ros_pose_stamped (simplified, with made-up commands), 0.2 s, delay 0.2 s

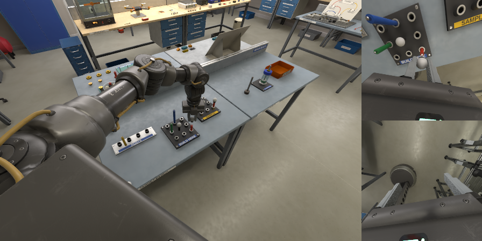R 391 -499 374, 0 0 -100, 0 -100 0, 110. L 642 288 135, 0 0 -100, 57 -82 0, 25. Base. Head 32 49. Camera 117 40 778, 56 35 -75, 52 -85 0
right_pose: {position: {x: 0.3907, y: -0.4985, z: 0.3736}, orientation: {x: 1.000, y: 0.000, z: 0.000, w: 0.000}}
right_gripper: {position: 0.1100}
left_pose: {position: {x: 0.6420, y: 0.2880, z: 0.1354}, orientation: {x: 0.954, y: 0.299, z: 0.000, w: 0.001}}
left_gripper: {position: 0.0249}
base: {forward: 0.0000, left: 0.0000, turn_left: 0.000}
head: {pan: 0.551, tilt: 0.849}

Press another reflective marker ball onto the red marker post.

right_pose: {position: {x: 0.3906, y: -0.4982, z: 0.3738}, orientation: {x: 1.000, y: 0.000, z: 0.000, w: 0.000}}
left_pose: {position: {x: 0.6435, y: 0.2889, z: 0.1102}, orientation: {x: 0.954, y: 0.299, z: 0.000, w: 0.002}}
left_gripper: {position: 0.0005}
head: {pan: 0.549, tilt: 0.849}
